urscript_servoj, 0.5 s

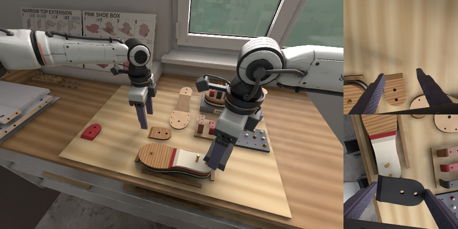R joints 102 29 -95 109 -80 87 12, 400 -80 119, 0 0 -100, 92 -39 0, 105. L joints 104 32 -112 85 103 -77 -40, 524 186 67, 0 1 -100, 100 3 0, 70. Torso joints 268. Base. Camera 150 15 480, 70 13 -70, 19 -98 0
servoj([1.7767, 0.4984, -1.6587, 1.8980, -1.3930, 1.5232, 0.2140]) # right
rq_move(46) # right
servoj([1.8100, 0.5657, -1.9550, 1.4807, 1.7958, -1.3444, -0.6940]) # left
rq_move(115) # left
set_torso([0.268])
set_base([0.000, 0.000, 0.0000])

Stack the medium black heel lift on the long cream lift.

servoj([1.7904, 0.4374, -1.6687, 1.8815, -1.3798, 1.5061, 0.6445]) # right
rq_move(66) # right
